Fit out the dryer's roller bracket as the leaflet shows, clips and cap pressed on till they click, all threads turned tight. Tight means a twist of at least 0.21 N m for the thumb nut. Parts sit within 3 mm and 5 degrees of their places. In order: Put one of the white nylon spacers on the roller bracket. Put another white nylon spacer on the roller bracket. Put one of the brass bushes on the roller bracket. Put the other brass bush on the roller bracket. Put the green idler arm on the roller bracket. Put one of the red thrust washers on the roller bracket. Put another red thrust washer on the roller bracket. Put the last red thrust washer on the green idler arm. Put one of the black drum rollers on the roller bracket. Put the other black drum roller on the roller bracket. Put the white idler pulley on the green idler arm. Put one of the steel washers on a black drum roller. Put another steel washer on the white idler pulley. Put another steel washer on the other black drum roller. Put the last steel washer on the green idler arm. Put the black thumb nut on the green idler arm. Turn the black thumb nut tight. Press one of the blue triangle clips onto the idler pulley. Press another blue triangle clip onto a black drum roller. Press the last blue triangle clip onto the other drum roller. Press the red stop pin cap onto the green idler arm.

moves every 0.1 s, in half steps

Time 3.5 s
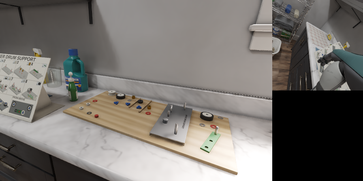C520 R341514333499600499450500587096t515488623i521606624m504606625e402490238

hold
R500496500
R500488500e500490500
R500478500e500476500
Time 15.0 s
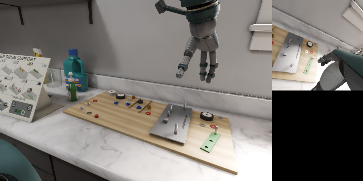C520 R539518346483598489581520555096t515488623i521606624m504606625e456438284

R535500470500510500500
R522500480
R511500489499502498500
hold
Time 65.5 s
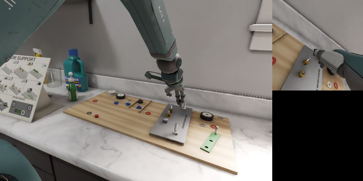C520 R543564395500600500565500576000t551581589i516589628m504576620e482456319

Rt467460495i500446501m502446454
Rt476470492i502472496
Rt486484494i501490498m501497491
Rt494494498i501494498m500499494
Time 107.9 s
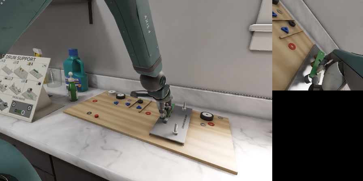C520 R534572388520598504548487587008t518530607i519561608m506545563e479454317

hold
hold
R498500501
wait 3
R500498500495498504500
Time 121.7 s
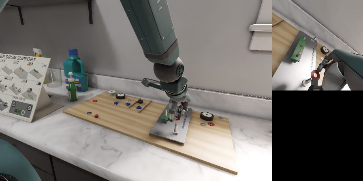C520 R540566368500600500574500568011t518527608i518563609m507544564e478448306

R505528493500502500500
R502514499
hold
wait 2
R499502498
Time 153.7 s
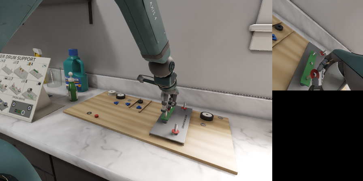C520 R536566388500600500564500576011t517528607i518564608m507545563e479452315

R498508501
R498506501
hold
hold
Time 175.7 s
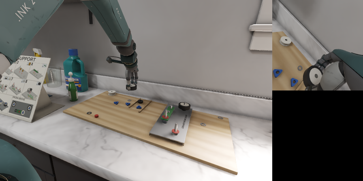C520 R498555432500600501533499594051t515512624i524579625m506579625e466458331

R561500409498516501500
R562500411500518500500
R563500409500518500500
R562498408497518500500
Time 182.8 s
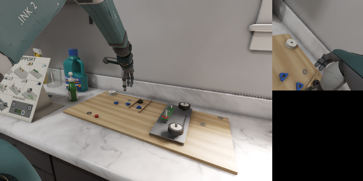C520 R488557440500600499526501596058t515510624i524584625m506584625e463462336

R432500589501486502500
R434500590500486500500
R435500589502488499500
R441502580503490500500
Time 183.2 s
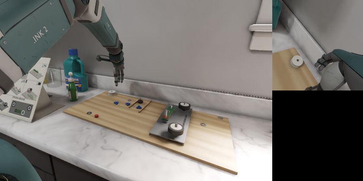C520 R476557457500600499518501598058t515510624i524584625m506584625e459476348

R449506568503492500500
R456524557503492500500
R464542548502494499500
R478554533500496500500
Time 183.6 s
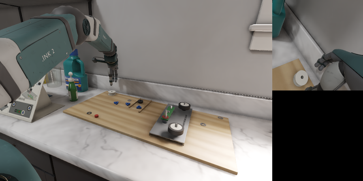C520 R465562472500600499511501599058t515510624i524584625m506584625e456492357

R486558518
R494546505
R498530501
R500512500
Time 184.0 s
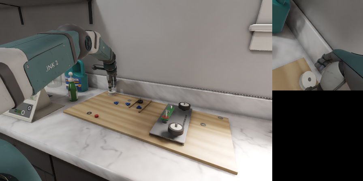C520 R463571475500600499510501599058t515510624i524584625m506584625e455500360

hold
hold
R502508499
R500518500
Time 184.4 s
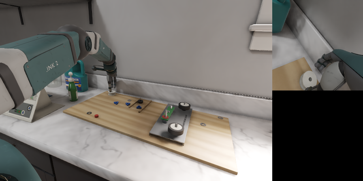C520 R463573475500600500510500599058t515510624i524584625m506584625e455501360

R500528500
R499532498
R502524499
R500516500
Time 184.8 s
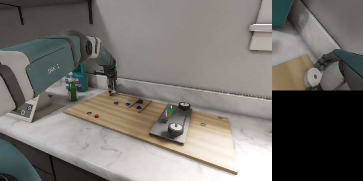C520 R463579475500600500510500599058t515510624i524584625m506584625e455503361

R500508500
hold
hold
Rt500505500i500495500m500495500
hold
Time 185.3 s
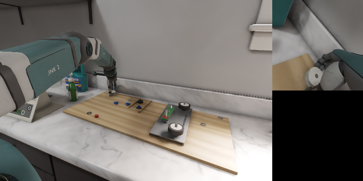C520 R463580475500600500510500599056t515511624i524583625m506583625e456504361

Rt500505500i500495500m500495500
Rt500504500i500495500m500495500
Rt500504500i500495500m500495500
Rt500504500i500495500m500495500
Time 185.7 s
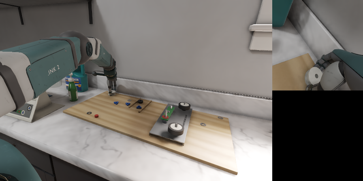C520 R463580475500600500510500599045t515516625i524577626m506577625e456504361

Rt500504500i500495500m500495500
Rt500504500i500495500m500495500
Rt500504500i500494500m500495500
Rt500499500i500494500m501500500
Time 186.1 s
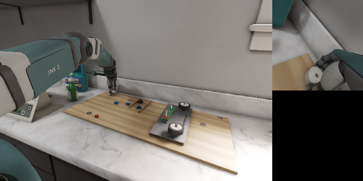C520 R463580475500600500510500599035t515520625i524570626m506571626e455504361

Rt500502499i500498499m500499499
Rt500507499i499498499m500498499
Rt501512498i499497499m500496499
Rt501509499
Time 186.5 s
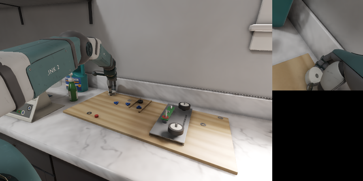C520 R463580475500600500510500599034t515520624i524569625m506570625e455504361

hold
hold
R500492500m500495499
R500478500t501508499i499496499
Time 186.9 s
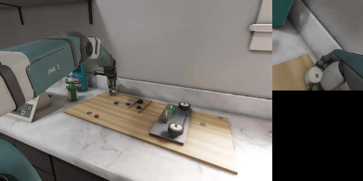C520 R463579475500600500510500599034t515521624i524570625m507570625e456504361

R502456499
R503438495t501509498
R512420486500502500500
R522414473500504500500i500495499
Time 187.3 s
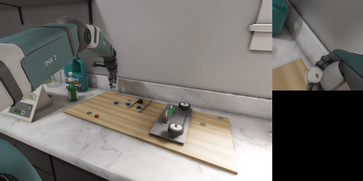C520 R465565473500600500511500599033t516521624i524570625m507570626e456495358

R537422456500506500500t500509499m500494498
R550438440500508500500
R560460427500510500500t500510499
R563480422500512500500
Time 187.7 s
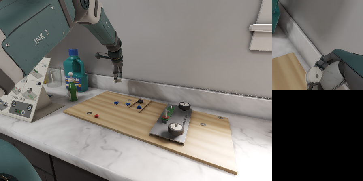C520 R476553459500600501518499598033t515521624i524569625m507570626e459476348

R568492418498512501500t501510498
R571498419497514500500
R571500419498514501500
R571500416500514500500
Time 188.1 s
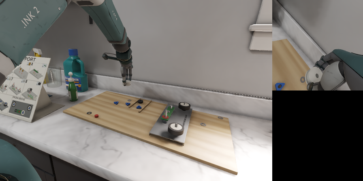C520 R490553442500600501528499596033t515522624i524569625m507570626e463463337

R571500416499514498500
R571500416497516500500
R574500416498518501500
R574498416500518500500
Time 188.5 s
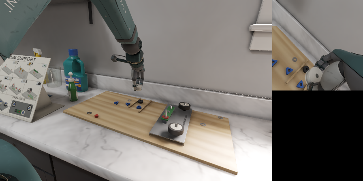C520 R505553423500600501540500592033t515522624i524569625m507570626e467455327

R573498415499518498500
R571500416497518500500
R572500417498518501500
R572500417500520500500
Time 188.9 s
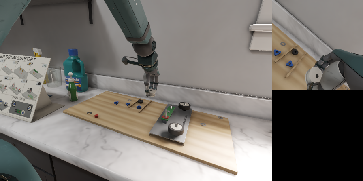C520 R520553406500600500552500585033t515522624i524569625m507570626e470450318

R566500422500518500500
R556500433499516498500t502510498m499493497
R548506444497512500500
R539516456497510500500
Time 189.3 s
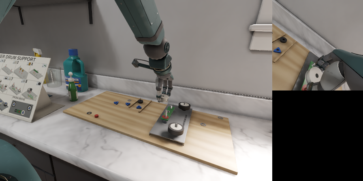C520 R530553393500600500561500580033t516521624i524569625m506570625e473448311

R528528471500508500500
R518538481
R508534491
R503522498
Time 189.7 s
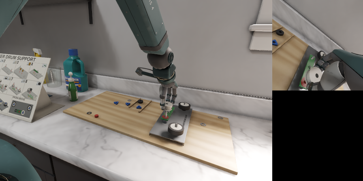C520 R534561389500600500564500577033t516521624i524569625m506570625e476450313

R502510499500500500500
hold
Rt499510498
hold
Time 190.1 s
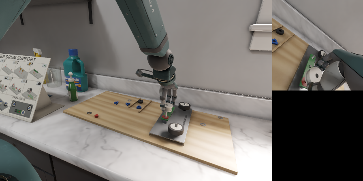C520 R534561389500600500564500577033t516521624i524569625m506570625e477450313

R500500500
R500504500
R502506499
R502508499
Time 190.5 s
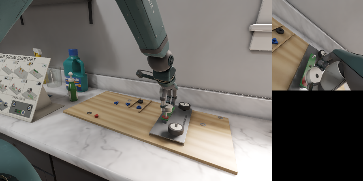C520 R534562389500600500564500577033t515521624i524569625m506570625e477451314

R500506500
hold
R500500500
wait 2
R500508500
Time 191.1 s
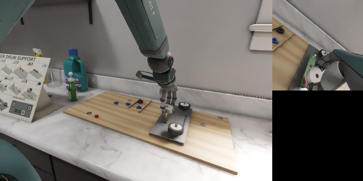C520 R534563389500600500564500577033t515521624i524569625m506570625e477451314

R500518500
R500528500
R500534500
R500526500
